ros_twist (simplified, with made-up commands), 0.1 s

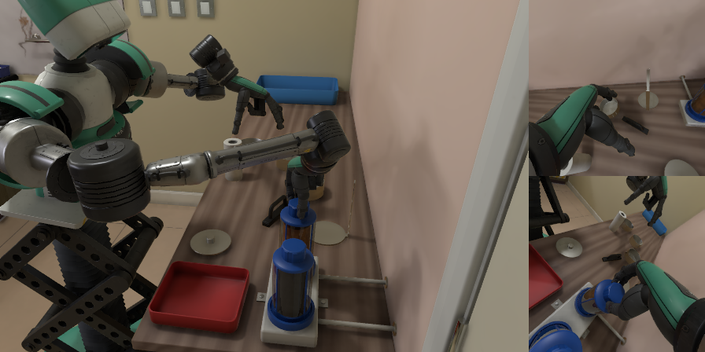R 558 -138 202, 1 0 -100, -28 96 0, 34, tips 16 22 124, 24 71 125, 7 72 125, -10 43 56, -22 42 50. L 441 122 261, 15 -30 -94, -90 -43 0, 96, tips 15 12 123, 23 -106 124, 6 -106 125, -10 -40 66, -21 -39 60. Base. Camera 571 -840 656, -10 87 -48, 99 12 0

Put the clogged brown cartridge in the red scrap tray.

right_twist: {linear: {x: 0.002, y: -0.001, z: 0.009}, angular: {x: 0.02, y: 0.00, z: 0.80}}
right_gripper: {position: 0.020}
right_thumb: {thumb_x: 0.000, thumb_y: 0.000, thumb_z: 0.000}
right_index: {index_x: 0.000, index_y: 0.000, index_z: 0.000}
right_middle: {middle_x: 0.000, middle_y: 0.000, middle_z: 0.000}
right_ring: {ring_x: 0.000, ring_y: 0.000, ring_z: 0.000}
right_little: {little_x: 0.000, little_y: 0.000, little_z: 0.000}
left_twist: {linear: {x: 0.000, y: 0.000, z: 0.000}, angular: {x: 0.00, y: 0.00, z: 0.00}}
left_gripper: {position: 0.096}
left_thumb: {thumb_x: 0.000, thumb_y: 0.000, thumb_z: 0.000}
left_index: {index_x: 0.000, index_y: 0.000, index_z: 0.000}
left_middle: {middle_x: 0.000, middle_y: 0.000, middle_z: 0.000}
left_ring: {ring_x: 0.000, ring_y: 0.000, ring_z: 0.000}
left_little: {little_x: 0.000, little_y: 0.000, little_z: 0.000}
cmd_vel: {linear: {x: 0.000, y: 0.000}, angular: {z: 0.00}}
